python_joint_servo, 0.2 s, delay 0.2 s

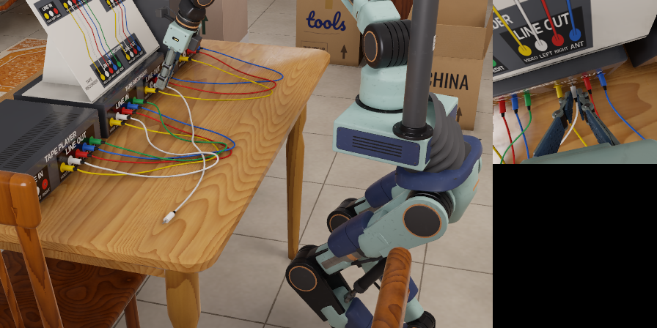R joints 44 65 80 102 -85 58 48, 637 74 812, 41 9 -91, 20 -98 0, 11. Torso joints 212. Base. Camera -494 1634 1571, 43 -77 -47, -88 -48 -1
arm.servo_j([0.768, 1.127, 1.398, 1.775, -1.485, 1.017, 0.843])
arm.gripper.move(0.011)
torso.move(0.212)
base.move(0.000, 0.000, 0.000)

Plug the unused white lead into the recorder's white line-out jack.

arm.servo_j([0.741, 1.152, 1.396, 1.727, -1.496, 1.025, 0.823])
arm.gripper.move(0.000)
